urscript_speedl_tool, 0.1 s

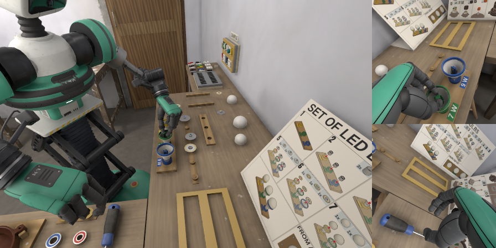R -224 342 200, 1 100 0, 100 -1 -1, 32, tips 15 23 124, 24 71 125, 6 70 125, -10 40 66, -22 39 59. L -100 421 536, -21 93 -31, -80 2 60, 3, tips 15 -34 124, 16 -59 125, 7 -45 63, -10 -42 56, -22 -42 51. Base. Camera 1297, -3 58 81, 100 6 0

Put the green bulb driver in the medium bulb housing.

speedl(in_tool([0.000, 0.000, 0.000, 0.00, 0.00, 0.00]), a=5) # right
rq_move(170) # right
set_thumb([0.000, 0.000, 0.000]) # right
set_index([0.000, 0.000, 0.000]) # right
set_middle([0.000, 0.000, 0.000]) # right
set_ring([0.000, 0.000, 0.000]) # right
set_little([0.000, 0.000, 0.000]) # right
speedl(in_tool([0.000, 0.000, 0.000, 0.00, 0.00, 0.00]), a=5) # left
rq_move(245) # left
set_thumb([0.000, 0.000, 0.000]) # left
set_index([0.000, 0.000, 0.000]) # left
set_middle([0.000, 0.000, 0.000]) # left
set_ring([0.000, 0.000, 0.000]) # left
set_little([0.000, 0.000, 0.000]) # left
set_base([0.000, 0.000, 0.00])
